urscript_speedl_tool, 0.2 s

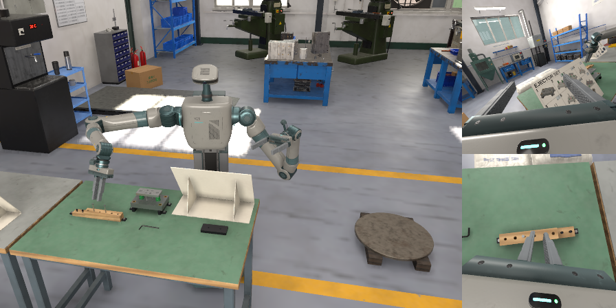R -704 1040 1622, -18 91 -38, -90 1 44, 23. L 163 818 1733, -72 7 -69, -68 13 72, 128. Base. Camera 2002, 0 44 90, 100 1 0

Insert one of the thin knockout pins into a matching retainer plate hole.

speedl(in_tool([0.039, 0.041, 0.023, -0.12, 0.01, 0.27]), a=5) # right
rq_move(210) # right
speedl(in_tool([0.000, 0.000, 0.000, 0.00, 0.00, 0.00]), a=5) # left
rq_move(0) # left
set_base([0.000, 0.000, 0.00])
